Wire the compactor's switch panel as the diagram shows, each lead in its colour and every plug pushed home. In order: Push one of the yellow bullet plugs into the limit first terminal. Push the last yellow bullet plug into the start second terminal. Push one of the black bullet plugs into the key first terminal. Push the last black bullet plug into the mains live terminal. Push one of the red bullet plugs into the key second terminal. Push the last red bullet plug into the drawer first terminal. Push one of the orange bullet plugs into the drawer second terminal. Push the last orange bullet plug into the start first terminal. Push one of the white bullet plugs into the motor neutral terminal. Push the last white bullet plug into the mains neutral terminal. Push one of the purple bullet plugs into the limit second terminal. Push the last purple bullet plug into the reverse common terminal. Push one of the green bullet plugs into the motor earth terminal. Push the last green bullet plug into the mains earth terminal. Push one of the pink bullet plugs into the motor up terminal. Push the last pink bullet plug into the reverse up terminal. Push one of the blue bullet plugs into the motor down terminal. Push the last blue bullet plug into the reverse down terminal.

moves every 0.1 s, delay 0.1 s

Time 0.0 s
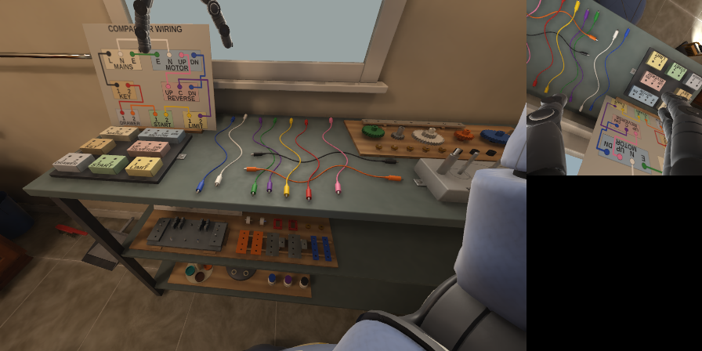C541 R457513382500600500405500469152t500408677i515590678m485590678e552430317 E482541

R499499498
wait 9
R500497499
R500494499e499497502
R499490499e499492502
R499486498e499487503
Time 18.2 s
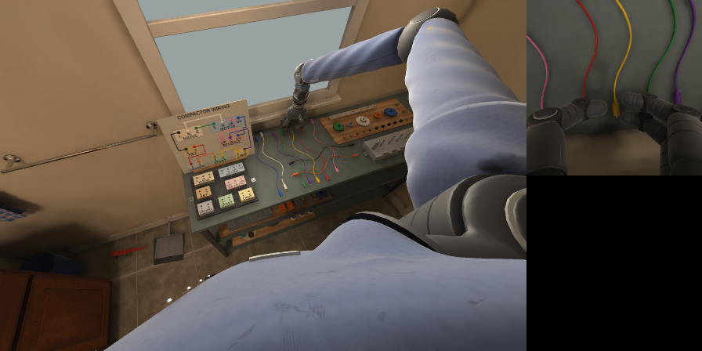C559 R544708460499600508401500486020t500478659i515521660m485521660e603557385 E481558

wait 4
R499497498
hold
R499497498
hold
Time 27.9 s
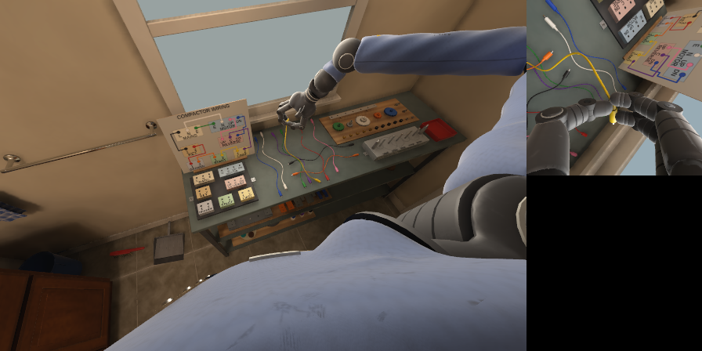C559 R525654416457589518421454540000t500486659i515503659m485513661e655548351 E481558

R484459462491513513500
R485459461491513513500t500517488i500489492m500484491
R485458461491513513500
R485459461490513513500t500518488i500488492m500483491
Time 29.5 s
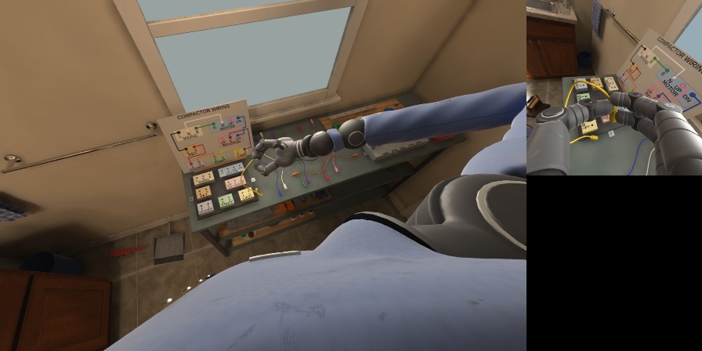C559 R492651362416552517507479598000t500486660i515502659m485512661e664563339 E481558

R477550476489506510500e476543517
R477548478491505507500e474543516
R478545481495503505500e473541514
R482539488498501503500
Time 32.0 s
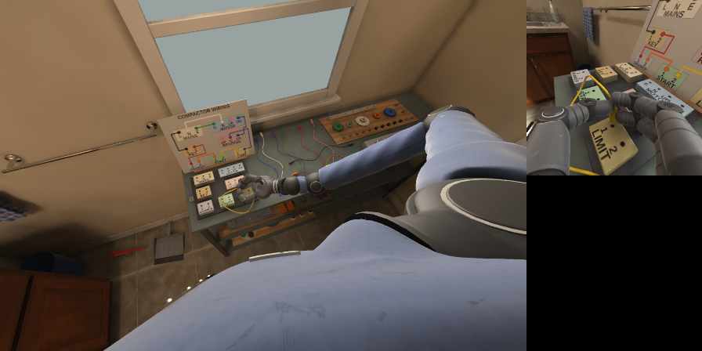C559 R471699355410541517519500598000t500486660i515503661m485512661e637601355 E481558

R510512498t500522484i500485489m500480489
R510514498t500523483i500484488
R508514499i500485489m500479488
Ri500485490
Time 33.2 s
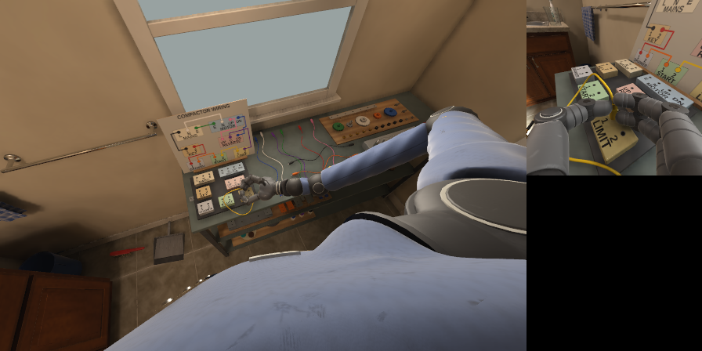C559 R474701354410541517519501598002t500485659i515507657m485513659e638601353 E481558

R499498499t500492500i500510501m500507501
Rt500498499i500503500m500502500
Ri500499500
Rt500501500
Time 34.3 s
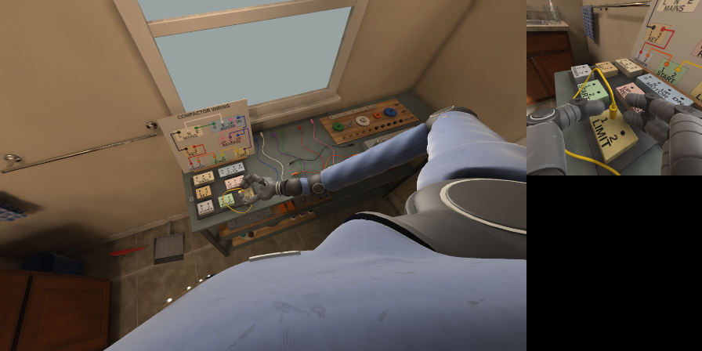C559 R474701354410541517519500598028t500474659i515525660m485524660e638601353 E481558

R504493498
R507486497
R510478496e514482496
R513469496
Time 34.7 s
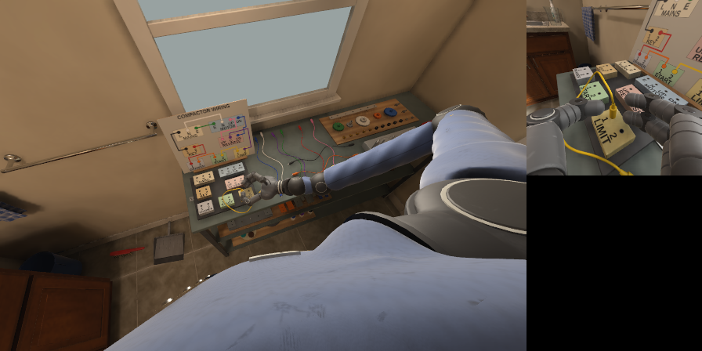C559 R476699354410541517519500598028t500474659i515525660m485524660e641599352 E481558

R513464497501499499500
R513464500503498494500
R512470503505497488500
R511481508507494481500e511470500
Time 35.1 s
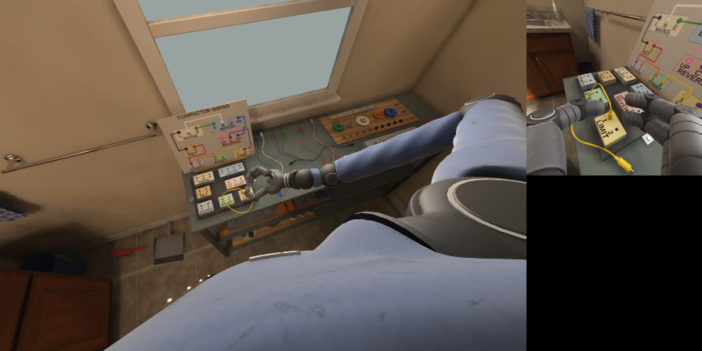C559 R482683354413546517517496598028t500474659i515524660m485524660e649588349 E481558

R512491512508492476500
R513498515508490473500
R513502516508489471500
R513503516507487470500
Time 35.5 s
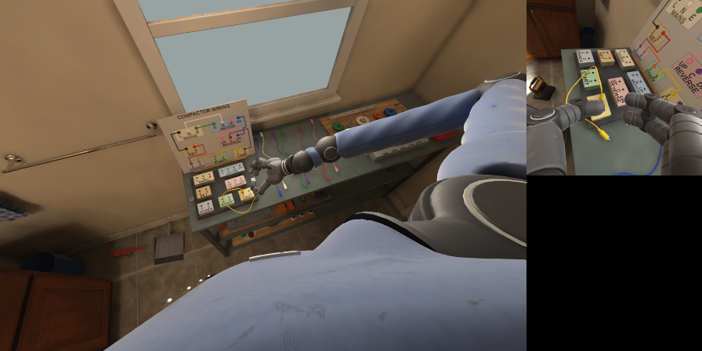C559 R488681359431571515501481598028t500474659i515524660m485524660e650576353 E481558

R514504517506486469500e449468548
R515505519505485468500e436464553
R515505521503484467500e428469552
R515505520501484468500e428486542
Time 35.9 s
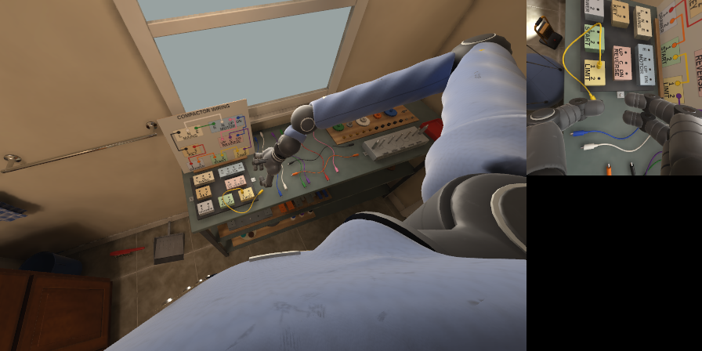C559 R496684366463592511471478593028t500474659i515524660m485524660e631564370 E481558

R515505519500485470500
R514504516499486473500
R509502512499490480500e442482523
R505501507499494487500e459483515
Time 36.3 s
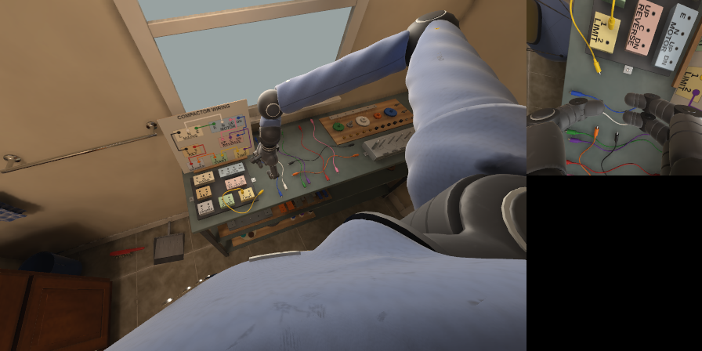C559 R504687374498600506446494584028t500474659i515524660m485524660e605558385 E481558

R502500503500497493500e479491508
hold
hold
hold
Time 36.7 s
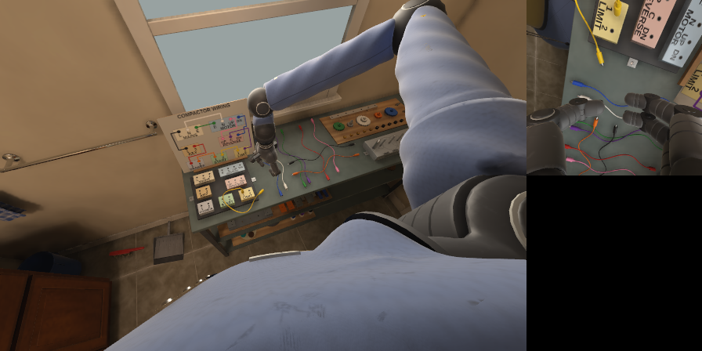C559 R505686375506600506443499582028t500474659i515524660m485524660e595552389 E481558

hold
R498500498
R496502493500498499500
R494506486500496499500
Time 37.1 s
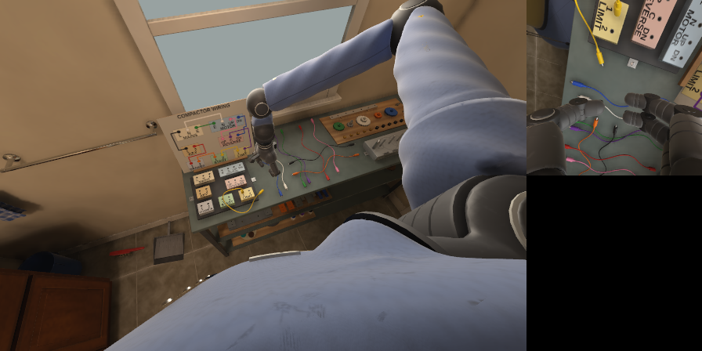C559 R505687375507600506443499582028t500474659i515524660m485524660e593553389 E481558

R489511476500494500500
R485515467500492500500
R483518462500491500500
R484517465500491500500
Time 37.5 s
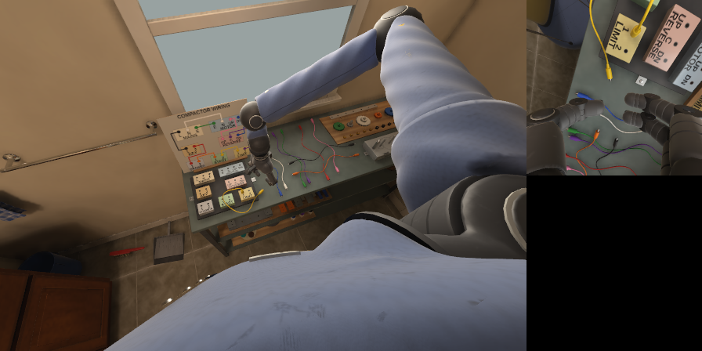C559 R500693364507600506435500576028t500474659i515524660m485524660e586558391 E481558

R488513472499493500500
R492508481499495500500e487506501
R496503490500497500500e493502500
hold
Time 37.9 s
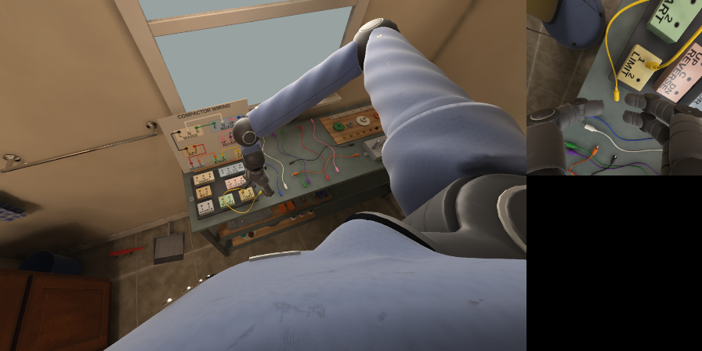C559 R496699354506600506428501569028t500474659i515524660m485524660e576565392 E481558

hold
hold
hold
R499499499
R499498500500503500500
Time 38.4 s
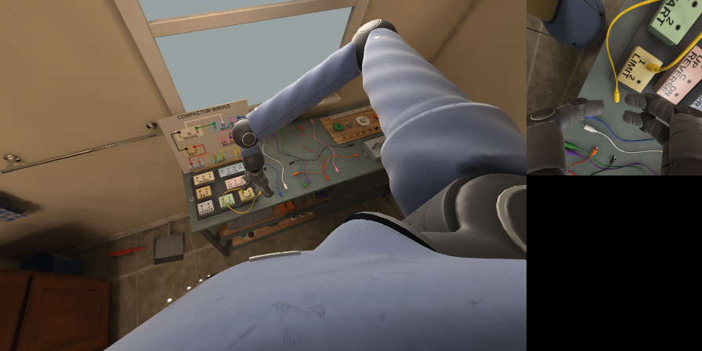C559 R495699354506600506427500569028t500474659i515524660m485524660e575565392 E481558

R501496501500506501500
R503493504499512502500
R504490506498519504500
R504492508498523504500
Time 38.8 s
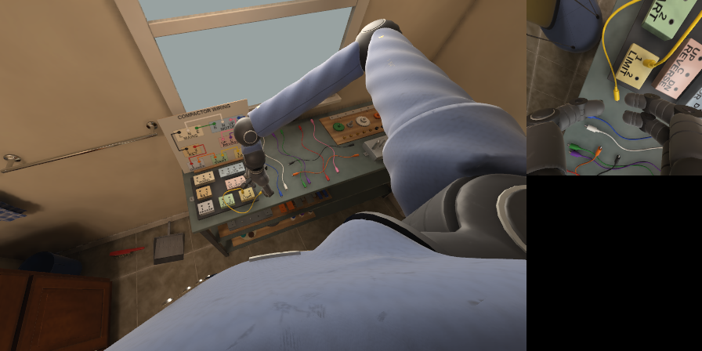C559 R496698355505600505435500576028t500474659i515524660m485524660e579564392 E481558

R505498508498522503500
R503507506498517503500e521505494
R501517503499511502500
R500524500500506501500
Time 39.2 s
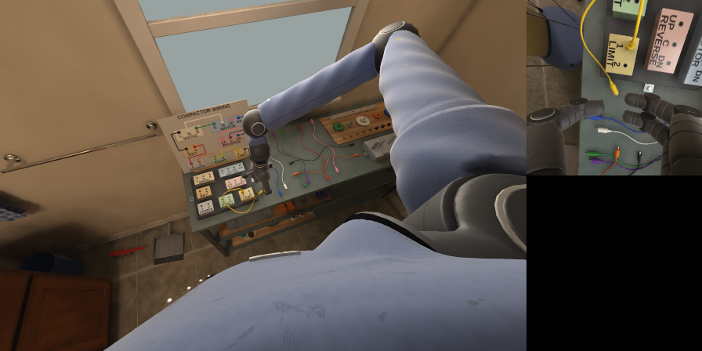C559 R498697358501600500461500592028t500474659i515524660m485524660e589565389 E481558

R500526499
R500521499
R500514498
R499507498
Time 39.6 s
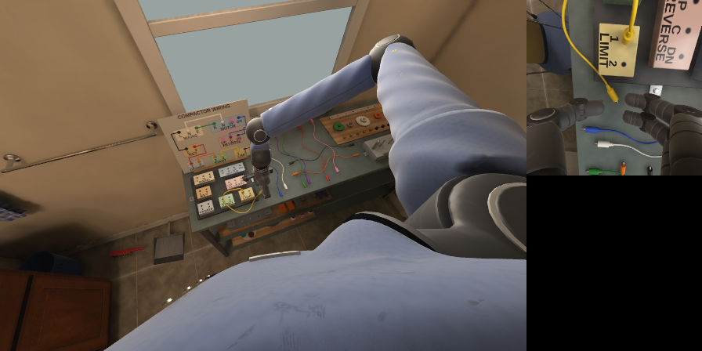C559 R498708359500600500466500594028t500474659i515524660m485524660e590572388 E481558

R500503499
R500500499500500500500
hold
hold
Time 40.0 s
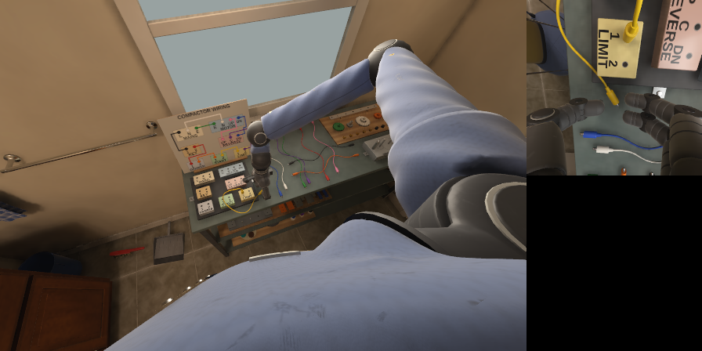C559 R498710359500600500465500594028t500474659i515524660m485524660e590574388 E481558

R499506499
R499513499e498507499
R499513499
R498508499
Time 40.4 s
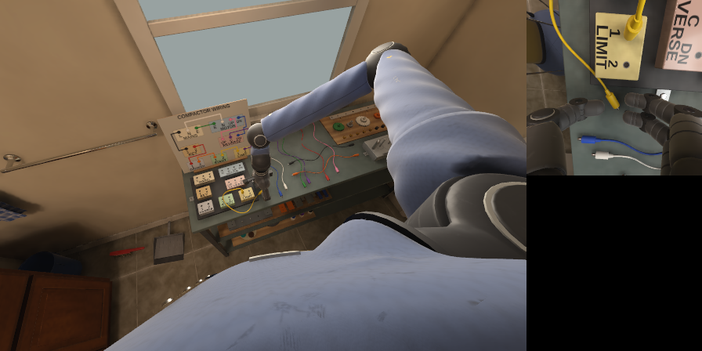C559 R498714359500600500466500594028t500474659i515524660m485524660e589576388 E481558

R499503499
hold
hold
hold
R499500498t500505500i500495500m500495500
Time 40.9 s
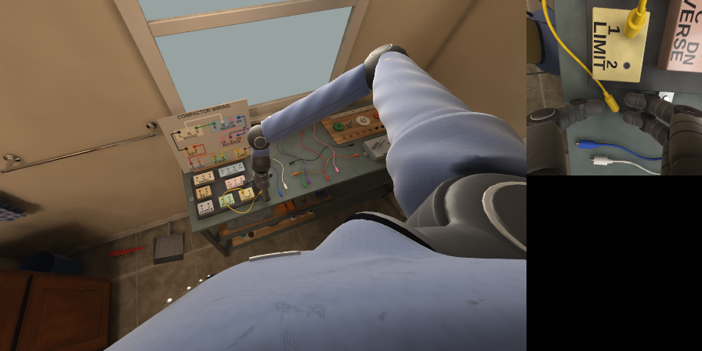C559 R498716359500600500465500594028t500474659i515524660m485524660e589577387 E481558

R500501498500499500500
Ri500495500m500495500
Rt500503500i500495500m500495500
Rt500503500i500495500m500495500
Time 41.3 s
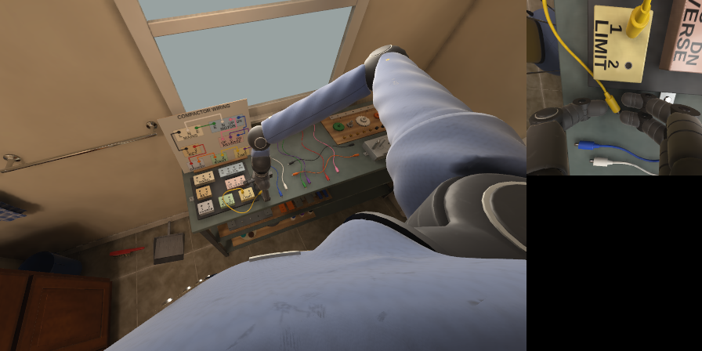C559 R498716359500600500465500594018t500479659i515519660m485519660e589577387 E481558

Rt500503500i500495500m500495500
Rt500500499i500495500m500499500
Rt500498500i500495500m500501500
R500498499i500495500
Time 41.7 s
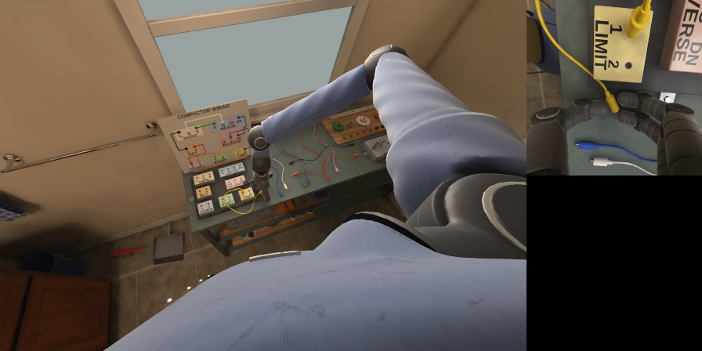C559 R498716359500600500465500594012t500481658i515513660m485516661e589577387 E481558

R502497499i500495500
R505497501500499500500t500502499i500499499m500498499
R509497502500498500500t500506498i500498498m500495498
R513498503500496500500t500506500i500498500m500495500
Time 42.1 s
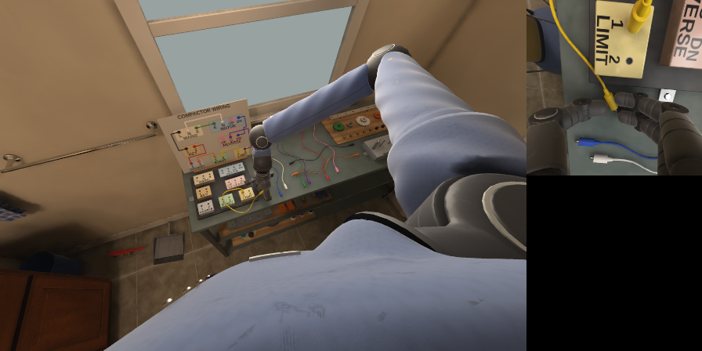C559 R499716359500600500464500593011t500479659i515509660m485517660e590577387 E481558

R515498503500495500500t500500501i500500501m500495501
R514499503500495500500m500496500e515494496
R512499502500496500500m500495500
R508499501500497500500t500504499i500498499m500499499
